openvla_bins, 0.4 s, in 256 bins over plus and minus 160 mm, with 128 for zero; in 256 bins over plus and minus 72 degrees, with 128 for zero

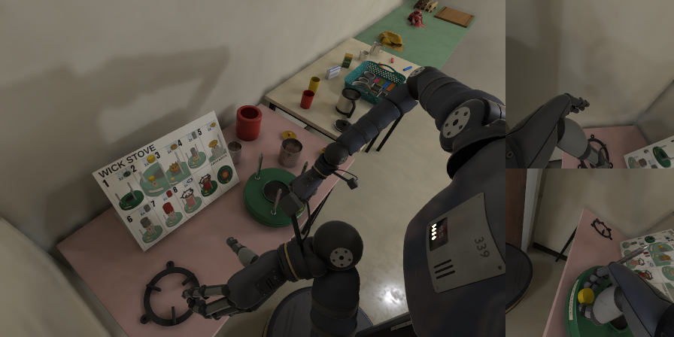R 163 126 932, -10 63 77, -82 39 -41, 27, tips 15 25 124, 24 67 125, 6 68 125, -10 41 66, -21 39 60. L -72 177 478, -70 4 71, 54 -62 57, 96, tips 15 12 123, 21 -106 124, 4 -106 125, -13 -107 122, -28 -104 102. Camera 1621, 10 -63 -77

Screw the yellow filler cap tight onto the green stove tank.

128 128 128 127 132 133 28 128 129 127 128 126 127 128 127 127 128 128 128 128 128 128 128 128 128 128 128 128 255 128 128 128 128 128 128 128 128 128 128 128 128 128 128 128
